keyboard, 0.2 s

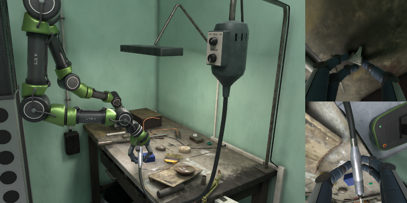R -54 556 1089, 0 98 21, -100 0 -2, 18, tips 0 -17 144, 12 18 146, -12 18 146. L -230 625 1721, 0 100 0, 30 0 95, 14, tips 0 20 144, 12 -24 146, -12 0 143. Base. Camera 645, 0 25 97, 100 -1 0

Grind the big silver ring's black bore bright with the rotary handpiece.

R> x15 L> r2 x14 thumb 0 -8 -3 index 0 9 -4 middle 0 8 -3
